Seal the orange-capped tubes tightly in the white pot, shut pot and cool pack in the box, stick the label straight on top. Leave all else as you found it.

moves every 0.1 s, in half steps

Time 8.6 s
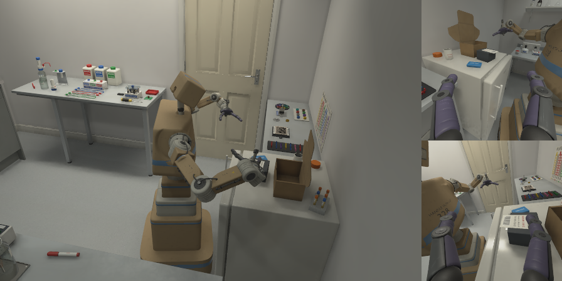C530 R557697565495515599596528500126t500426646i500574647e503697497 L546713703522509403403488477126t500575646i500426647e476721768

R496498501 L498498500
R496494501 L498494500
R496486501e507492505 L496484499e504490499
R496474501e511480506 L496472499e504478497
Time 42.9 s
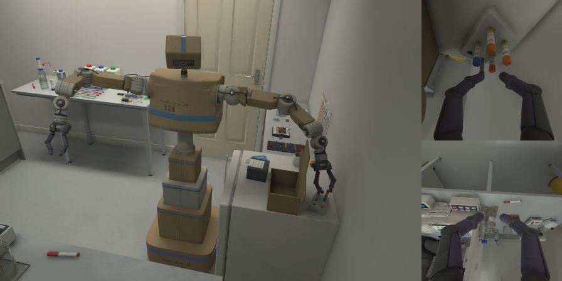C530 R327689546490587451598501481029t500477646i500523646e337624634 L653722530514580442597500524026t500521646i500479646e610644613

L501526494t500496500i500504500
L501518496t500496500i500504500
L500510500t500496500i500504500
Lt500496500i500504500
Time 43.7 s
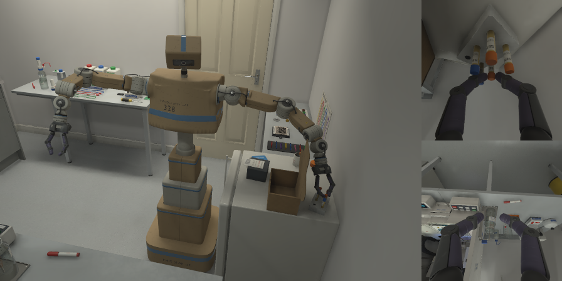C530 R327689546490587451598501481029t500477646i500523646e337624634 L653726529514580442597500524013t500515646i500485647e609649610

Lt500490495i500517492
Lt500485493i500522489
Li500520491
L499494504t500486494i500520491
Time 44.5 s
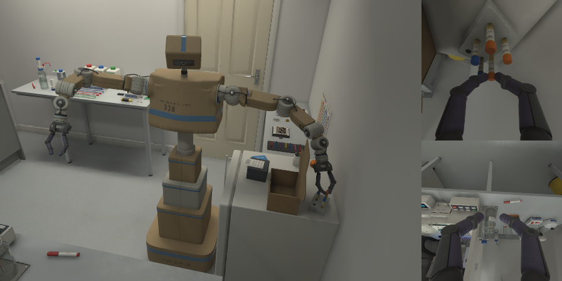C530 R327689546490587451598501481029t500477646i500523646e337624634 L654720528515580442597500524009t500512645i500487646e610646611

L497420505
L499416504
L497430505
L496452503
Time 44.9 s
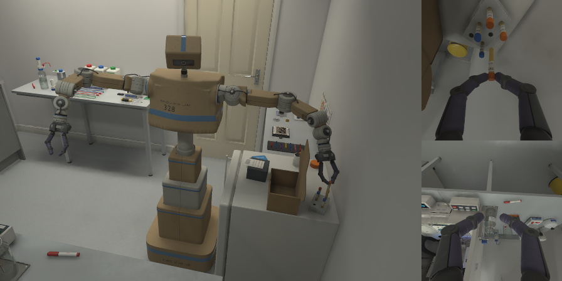C530 R327689546490587451598501480029t500477646i500523646e337624634 L654707529515580442597500524009t500512645i500487646e611641614

L496476503
hold
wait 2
L499496504
L499494508500498500500
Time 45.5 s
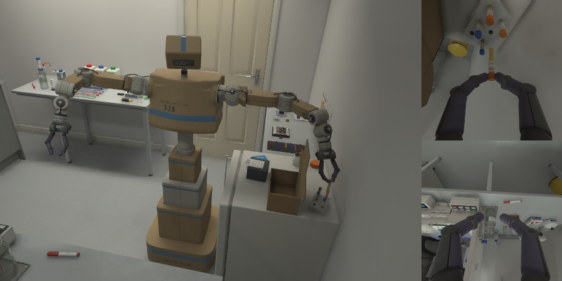C530 R327689546490587451598501481029t500477646i500523646e337624634 L653704529514580442597500524009t500512645i500487646e610641614

L498490514500494500500
L498488523500490500500
L498486533500484500500
L498484547500478500500
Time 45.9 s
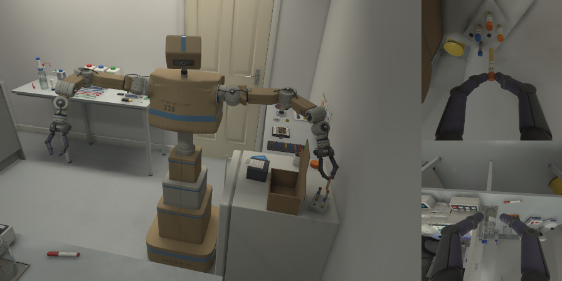C530 R327689546490587451598501481029t500477646i500523646e337624634 L654703532518580443595500530009t500512645i500487646e611637619

L499480563500470500500e504466560
L500480583500460500500e502468569
L500480604500450500500e497468578
L498482626500442500500
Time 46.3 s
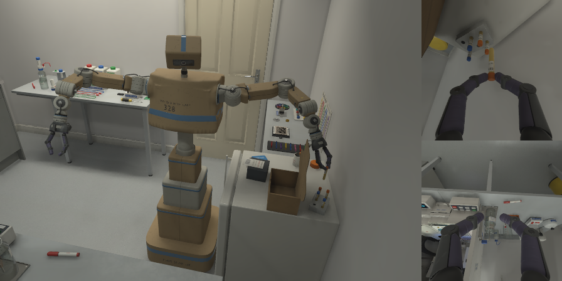C530 R327689546490587451598501481029t500477646i500523646e337624634 L655699552536580452580500560009t500512645i500487646e612629633

L491484648500436500500
L487486667500430502500
L480486676500428502500
L473488669502432500500e471470566
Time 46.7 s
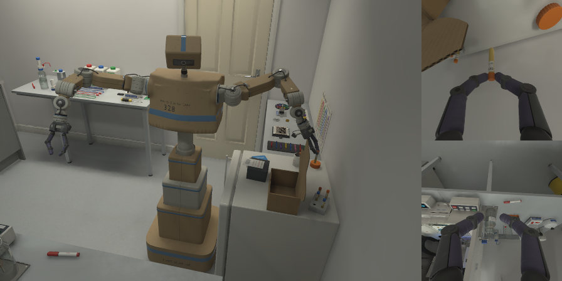C530 R327689546490587451598501481029t500477646i500523646e337624634 L652697585554580473543501590009t500512645i500487646e607621652

L467490656502438500500e471474554
L463492638502446502500e473476541
L462492620502454502500e473474533
L466494595502464502500e479478522
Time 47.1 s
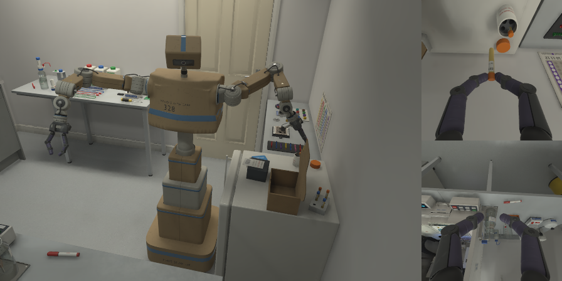C530 R327689546490587451598500480029t500477646i500523646e337624634 L645696613560580494509501600009t500512645i500487646e601616663

L472494572502472502500e484482513
L482496546502482502500
L490498522
L499498508
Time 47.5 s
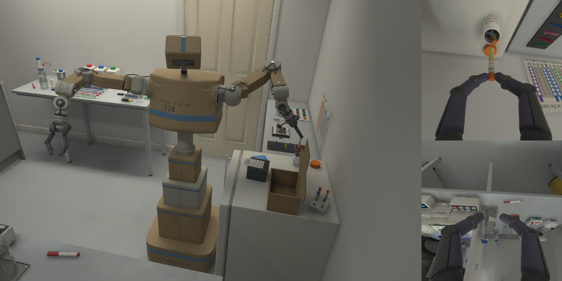C530 R327689546490587451598500480029t500477646i500523646e337624634 L641695621560580501498500600009t500512645i500487646e598614666

L501498504500498500500
hold
L500498500
L502504500500494500500
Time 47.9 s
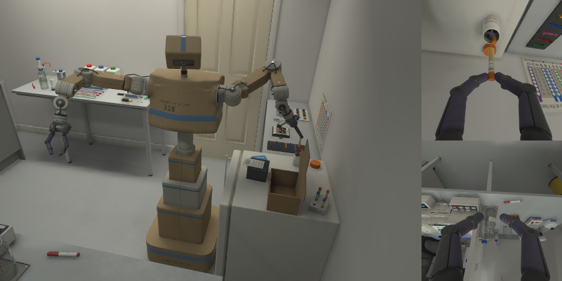C530 R327689546490587451598500481029t500477646i500523646e337624634 L642695621560580502497500600009t500512645i500487646e598613666

L502514500500484500500e516482453
L502528498500474500500e522472419
L501544496500466500500e528478396
L502546498500470500500e526498408
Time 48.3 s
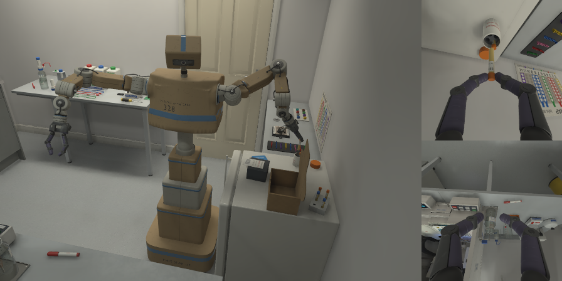C530 R327689546490587451598501480029t500477646i500523646e337624634 L642702620559580513478500598009t500512645i500487646e602610652

L502536502500480500500e518506438
L501520504e507504470
L499508504500496500500e505506485
L498502502e505506493
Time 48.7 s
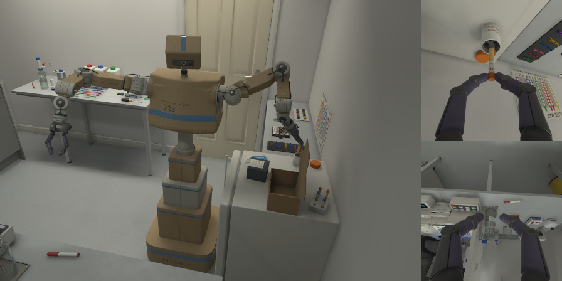C530 R327689546490587451598501481029t500477646i500523646e337624634 L642707621558580517472500596009t500512645i500487646e605610643

Le504504497
hold
hold
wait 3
L500498500
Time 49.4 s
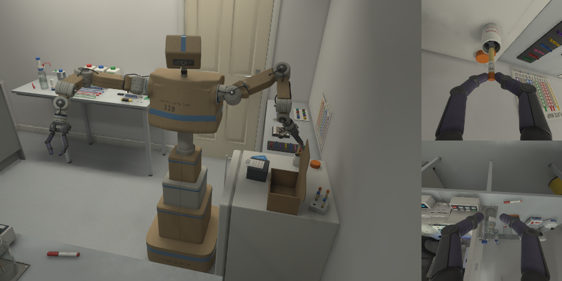C530 R327689546490587451598501481029t500477646i500523646e337624634 L642707620558580517471500596009t500512645i500487646e605611643

hold
L500498502
hold
hold
L500502502498500498500
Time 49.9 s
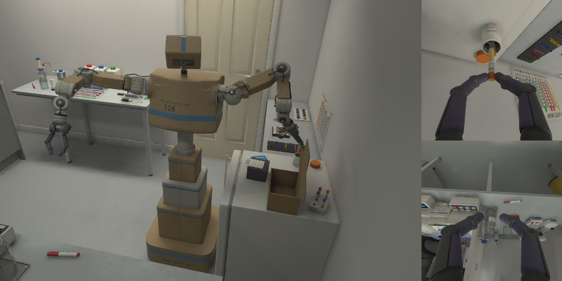C530 R327689546490587451598501481029t500477646i500523646e337624634 L642707620558580517471500596009t500512645i500487646e605611643

L498508500496500499500
L496522501
L498532500
L500536502
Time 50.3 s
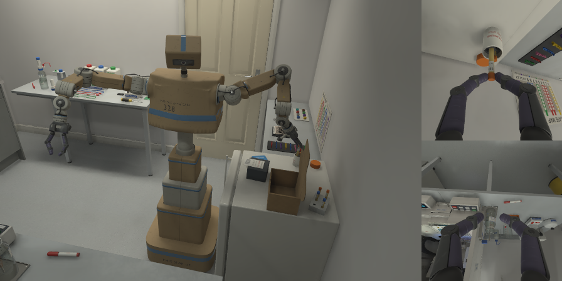C530 R327689546490587451598500481029t500477646i500523646e337624634 L642712620558580516471501596009t500512645i500487646e607613641

L500536502
L498542502498502498500
L498548502
L500544502500500500500
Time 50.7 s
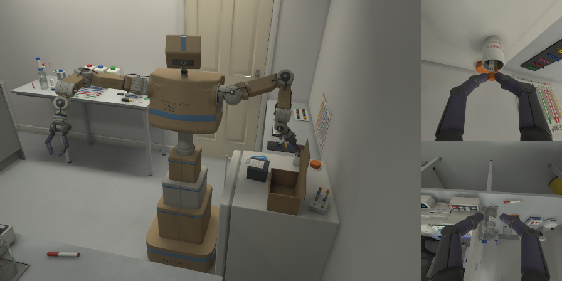C530 R327689546490587451598500481029t500477646i500523646e337624634 L642721620559579515472502596009t500512645i500487646e609619638

L500534502
L500518502
Lt500487495i500521490
hold
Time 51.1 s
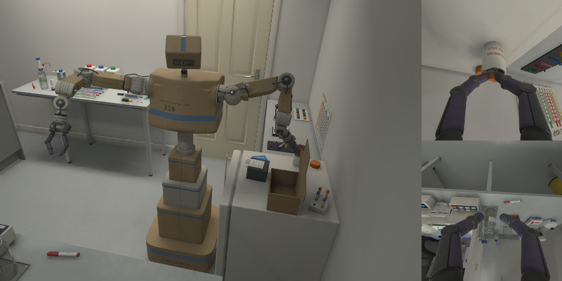C530 R327689546490587451598501481029t500477646i500523646e337624634 L642725620559579516472502596009t500513645i500487646e610622635

L498496502
Lt500490496i500516493
Lt500497499i500506498
Lt500501500i500499500
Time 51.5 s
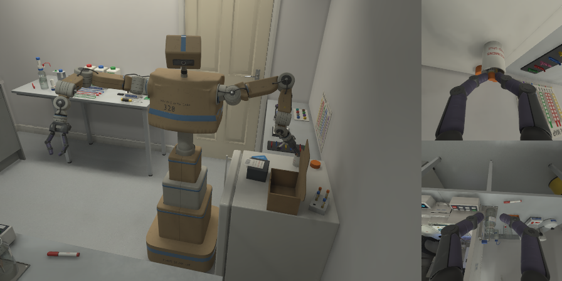C530 R327689546490587451598501481029t500477646i500523646e337624634 L642725620559580516472502596009t500513646i500487646e610622635

Lt500503500i500497500
Lt500504500i500496500
hold
hold
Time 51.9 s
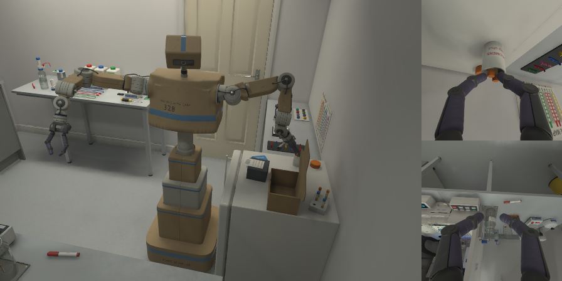C530 R327689546490587451598501481029t500477646i500523646e337624634 L642725620559580516472502596018t500518646i500483646e610622635

Lt500502500i500498500
hold
L500490502
L500482502
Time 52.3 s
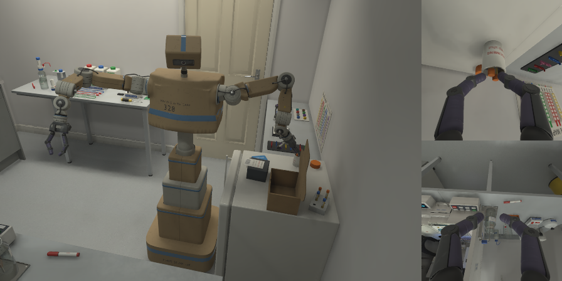C530 R327689546490587451598501481029t500477646i500523646e337624634 L642724620559580516472502596021t500519646i500482646e610622635

L498476502
L498474502
L500478502
L500486502
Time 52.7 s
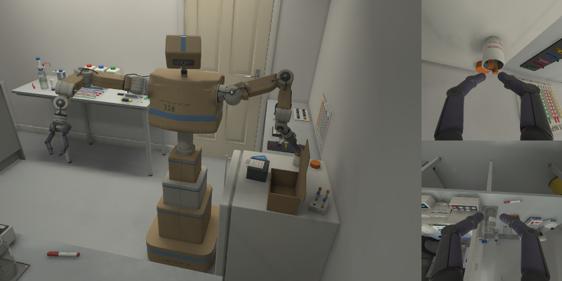C530 R327689546490587451598501481029t500477646i500523646e337624634 L642720620558580516472502596021t500519646i500481646e609619637

hold
hold
hold
R500492502 L501494504
R500480502e497508494 L500480502e498472486
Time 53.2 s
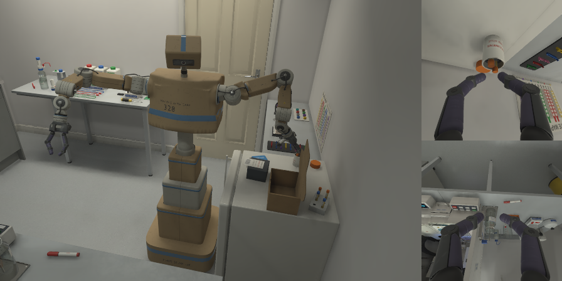C530 R327688546490587451598501481029t500477646i500523646e337624634 L642719620559580516472502596021t500519646i500481646e609618638

R500462502e495506493 L500462502e496448474
R498450502e494494491 L498450502e494434475
R498444502e500486490 L498446502e493434481
R501448504e500482490 L500448502e493440485
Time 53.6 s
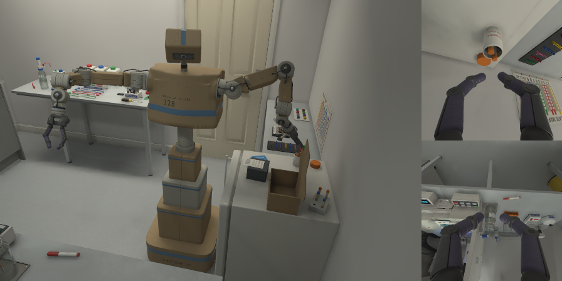C530 R327680545490587451598500480029t500477646i500523646e336623633 L642710620559579516472502596021t500519646i500481646e607606633

R501454504e500484490 L500452502e495446485
R500466502e501488492 L498466502e499456482
R500480502e501498492 L498480502e500472480
Re501504494
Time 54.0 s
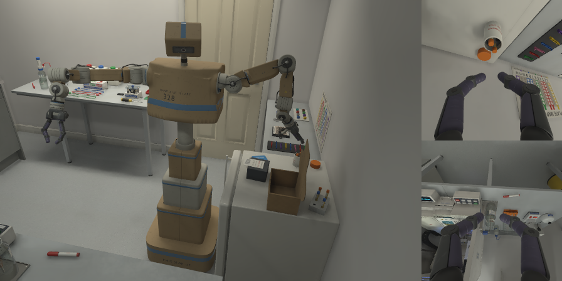C530 R327673546490587451598500480029t500477646i500523646e336621631 L642703620559580516472502596021t500519646i500481646e607597630

hold
hold
hold
L507492493501510504500t500505500i500495500
